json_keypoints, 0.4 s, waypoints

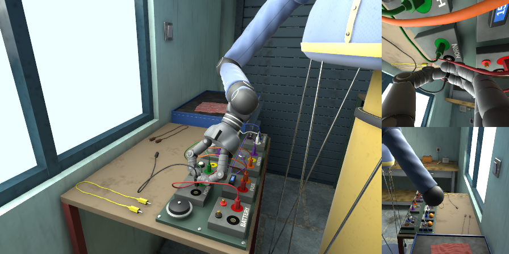R 521 28 78, 55 27 -79, -62 77 -16, 0, tips 0 -10 160, 15 -1 158, -15 17 162. Base. Camera 600 581 453, -10 -93 -36, -99 10 1
{"arm": {"points": [455.2, -5.1, 172.5, 527.1, 19.9, 79.2, 514.8, 35.3, 76.0], "thumb": [0.0, -9.8, 159.7], "index": [15.2, -0.7, 158.2], "middle": [-15.2, 17.4, 162.3]}, "base": [0.0, 0.0, 0.000]}

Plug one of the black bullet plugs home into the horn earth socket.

{"arm": {"points": [457.9, -4.2, 168.0, 527.5, 17.8, 72.3, 515.3, 33.3, 69.0], "thumb": [0.0, 1.4, 152.3], "index": [15.2, -4.4, 155.8], "middle": [-15.2, 2.7, 155.3]}}
